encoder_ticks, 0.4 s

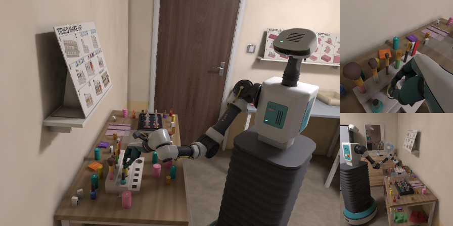R joints 33 10 81 -34 -90 106, 570 -431 104, 49 -13 -86, -27 -96 0, 3, tips 15 33 124, 16 57 126, 7 45 63, -10 43 56, -22 41 51. Torso joints 312. Base. Camera 1122 304 751, -69 -61 -39, -69 72 8
2419,2163,2968,1666,1022,3257,3,15,33,124,16,57,126,7,45,63,-10,43,56,-22,41,51,312,0,0,2048

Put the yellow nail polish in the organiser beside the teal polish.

2411,2160,2956,1659,1038,3268,0,15,41,122,17,49,122,7,44,63,-10,43,56,-21,41,51,312,0,0,2048
